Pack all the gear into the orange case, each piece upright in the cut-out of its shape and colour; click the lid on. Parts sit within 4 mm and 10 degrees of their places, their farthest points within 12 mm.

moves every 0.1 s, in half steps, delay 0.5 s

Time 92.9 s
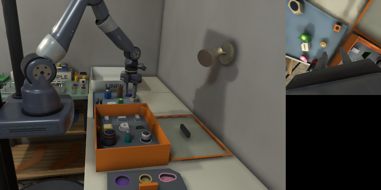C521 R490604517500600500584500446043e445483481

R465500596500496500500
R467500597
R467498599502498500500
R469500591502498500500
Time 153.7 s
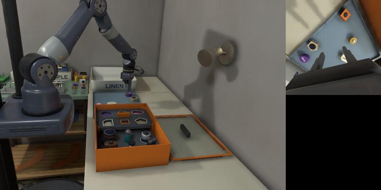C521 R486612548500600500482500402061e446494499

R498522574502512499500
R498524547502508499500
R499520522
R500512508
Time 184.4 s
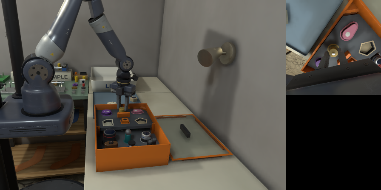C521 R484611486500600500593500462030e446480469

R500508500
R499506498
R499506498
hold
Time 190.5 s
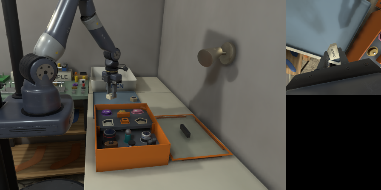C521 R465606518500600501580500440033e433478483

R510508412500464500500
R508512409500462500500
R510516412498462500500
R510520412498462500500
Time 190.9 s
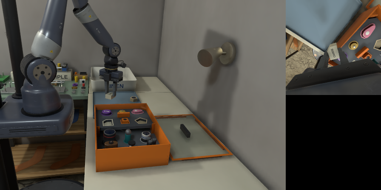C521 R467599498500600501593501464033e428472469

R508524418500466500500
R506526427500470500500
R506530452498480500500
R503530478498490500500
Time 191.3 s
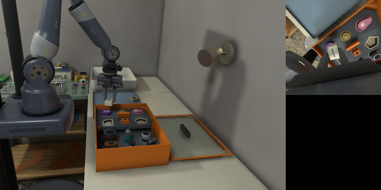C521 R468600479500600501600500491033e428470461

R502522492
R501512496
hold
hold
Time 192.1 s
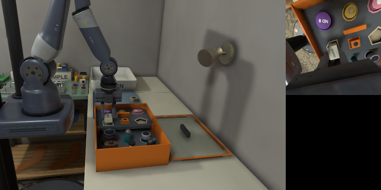C521 R470610458500600500598500521033e439474454

R500508498
R500510498
R500510500
R498508500
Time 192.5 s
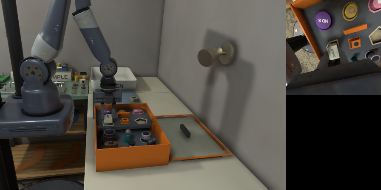C521 R470611458500600500598500521033e439474454

R498508500
R500510500
R500510500
R500506500
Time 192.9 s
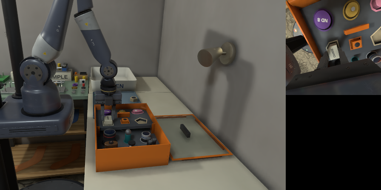C521 R470613458500600500598500521033e442475454

R498504500
hold
hold
hold
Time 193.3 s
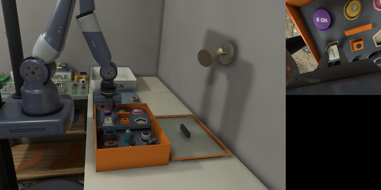C521 R470615458500600500598500521033e444476455

R498502500500498500511
hold
hold
hold
R500496498
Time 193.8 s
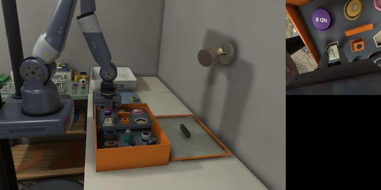C521 R470616458500600500598500521033e445477455

R502484500
R502470509
R505462530
R511464554500500500518
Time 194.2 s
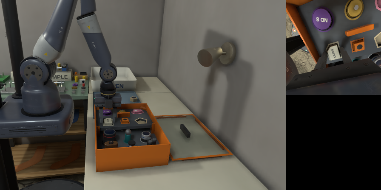C521 R470616458500600500598500522044e445477455

R515474578
R520486594
R522494602502498500500
R520496600
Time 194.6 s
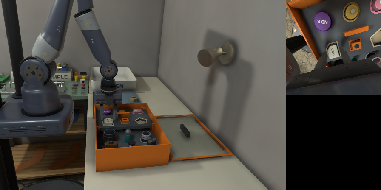C521 R471612460500600500598500522044e442475455

R520496602
R521498604
R522506602500498500500
R522514600
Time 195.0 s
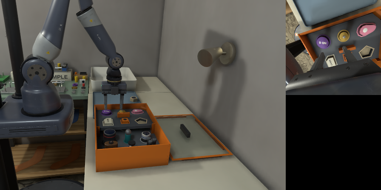C521 R475607478500600499597500522062e437474462

R521520598
R520522600502498500500
R520524600
R521524598
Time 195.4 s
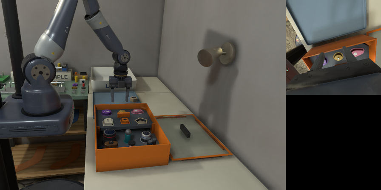C521 R480606500500600500597500523062e440477473

R521524598
R519524598502498499500
R519524598
R519522596
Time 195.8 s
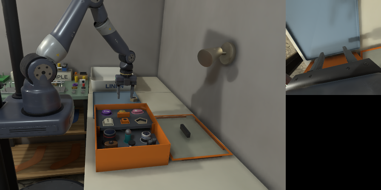C521 R484610522499600499597501525062e445485486

R519522587
R516522576
R512518552500498500500
R506514533
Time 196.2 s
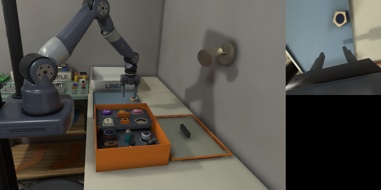C521 R489616544500600500597500525062e449496499

R502510515
R500506506
R501502502
R500500500
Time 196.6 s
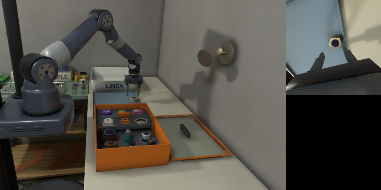C521 R494621563500600500597501526062e452510510

hold
hold
R499508498
R499518498
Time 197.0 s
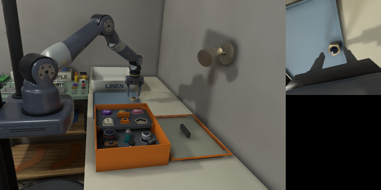C521 R494623566500600500596501526062e452515513

R499522498
R499518498502500499500
R499510498
hold
hold
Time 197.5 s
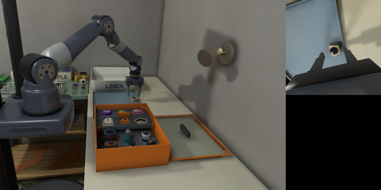C521 R494625566499600500596501526062e453516513

R500498498500500500471
hold
hold
hold
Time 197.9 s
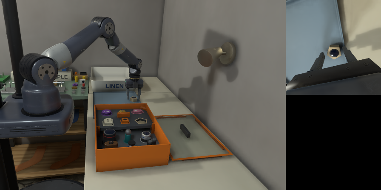C521 R494628566500600500596500526062e453518514

hold
hold
R499494498
R499480498
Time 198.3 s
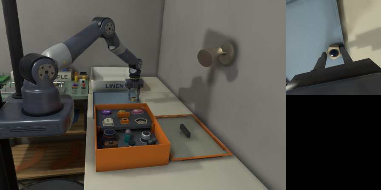C521 R494628566500600500596500526045e453518514

R500464494
R502452474500502500500
R507446448500506500500
R511450422500508500500
R514456404500510500500
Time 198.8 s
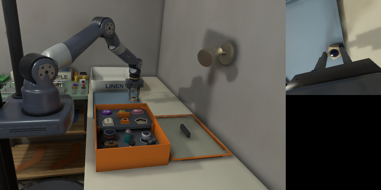C521 R494628566500600500596500526044e453518514

R514460396500510500500
R514460396500510502500
R514462396498512501500
R513462398498512500500
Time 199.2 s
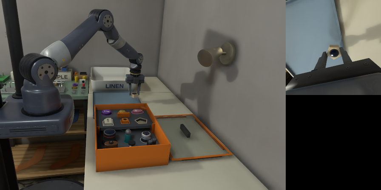C521 R495618559500600501597500524044e452509509

R514460394500510500500
R514462394500510500500
R514472394498512500500
R515480392498512500500
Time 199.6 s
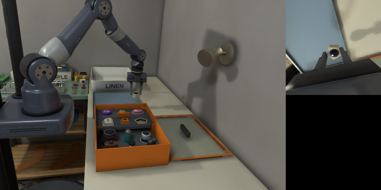C521 R498610537499600501599500516044e452496496

R517492393500510500500
R517502391500510500500
R515512390498512500500
R514518394498512500500
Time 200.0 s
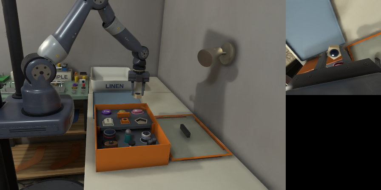C521 R501602514500600501600500508044e450487482

R512522402500510500500
R511522414500508500500
R509522440498506500500
R504524466498504500500
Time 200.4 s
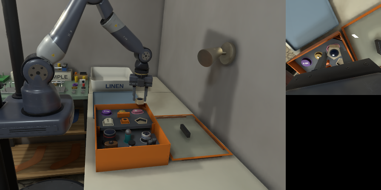C521 R505601490500600501600500499044e450482470

R500518484
R500510492
R499504498
hold
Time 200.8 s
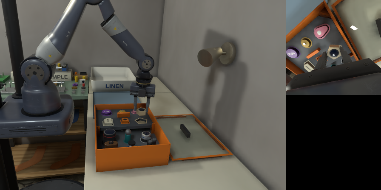C521 R507606470500600501600500492044e454483460

hold
hold
hold
R498502500
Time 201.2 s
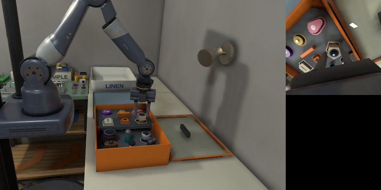C521 R508610467500600500600500491044e457485458

R498504500
R498506500500502500500
R498508500
R498508500
R498508500
R498506500
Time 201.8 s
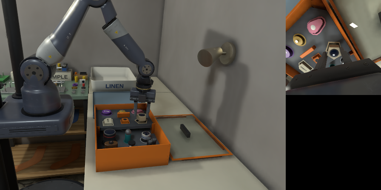C521 R508610467500600500600500491044e457485459

R500506500
R500508500
R498508500
R499506498
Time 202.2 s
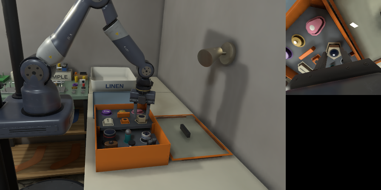C521 R508612467500600500599500490044e458486459

R499506498
hold
hold
hold
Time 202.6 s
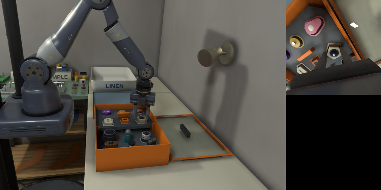C521 R508614467500600500599500490044e460487459

R498498500502500500511
hold
hold
hold
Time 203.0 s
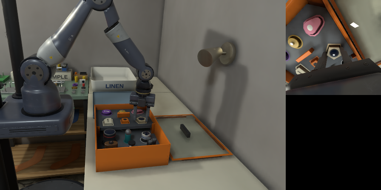C521 R508615467500600500599500490044e460488459

R500492500
R502478500
R510464500500498500500
R523456500500496500500
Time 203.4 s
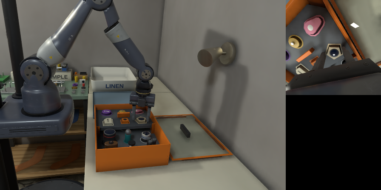C521 R507615467500600501599501490055e460488459

R545462501500492500478
R569478503500488500500
R589494506500484500500
R597500506500484500500
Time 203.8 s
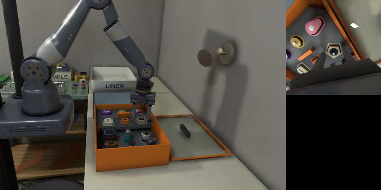C521 R508612467500600501599501490055e459487459

R596508505500484498500
R594520505500484498500
R592530504500484498500
R590536504500484498500
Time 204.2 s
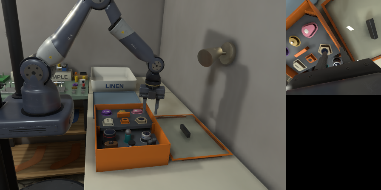C521 R520605468499600501600501497037e460487458

R581538504500486498500
R569534505500488498500
R553528503500492498500
R532522502500496498500
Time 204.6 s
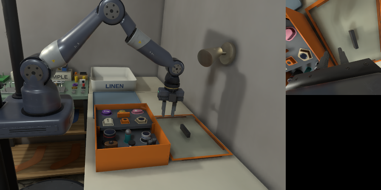C521 R541608469499600501600501510033e472499459

R518516501500496498500
R510508500
R504504499
hold
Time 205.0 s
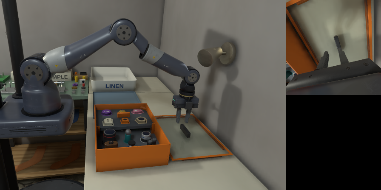C521 R558616470499600501598500520033e483517460

hold
hold
hold
hold
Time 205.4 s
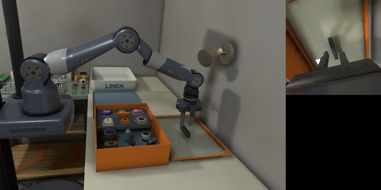C521 R562619470500600501598500522033e487524460

R498498501
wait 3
R498508500
R498518500
R498530500
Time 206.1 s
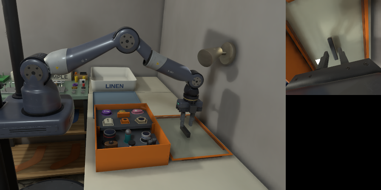C521 R562620470500600501598500522033e487524460

R499536498498500500500
R499530498
R498518500500500500500
hold
hold
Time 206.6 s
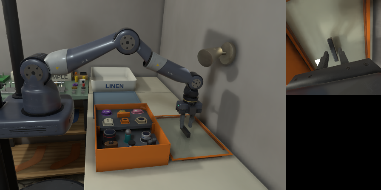C521 R562622470500600501598500522033e487525460

R498498500500500500474
hold
hold
hold
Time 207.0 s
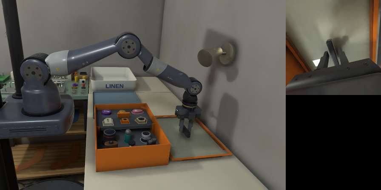C521 R562629470500600500598500522033e488529460

hold
hold
R498494500
R500480500
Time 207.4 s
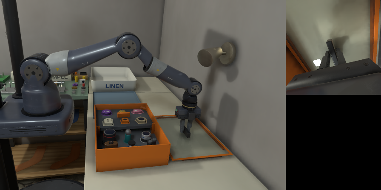C521 R562629470500600500598500522019e488530460

R501460496
R502438484
R503420470
R504414450
R506412435
R503416437
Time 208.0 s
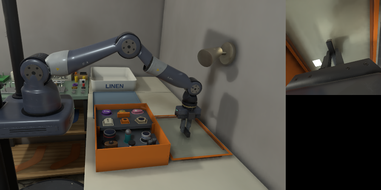C521 R562628470500600500598500522016e488529460

R500424444
R492448432
R483476421
R471492427
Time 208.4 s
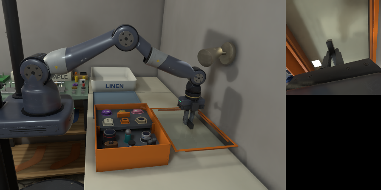C521 R563613464500600500598500522016e485521457

R457494442
R440494460
R425494479
R409496502500500500500
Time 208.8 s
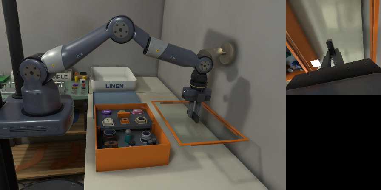C521 R562598450500600500597500522016e482513449

R397496517
R396494529
R396494536
R395496540
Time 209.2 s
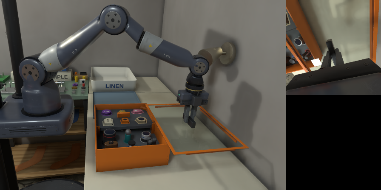C521 R553597437500600500598500522016e476504443

R395496540
R396494536
R398496530
R402500519
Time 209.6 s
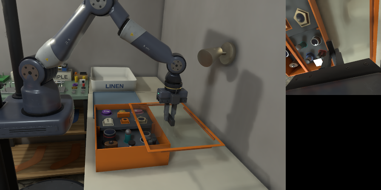C521 R533598440501600500598499522016e464490445

R418506508500500500500
R446514501
R474520498
R490518498
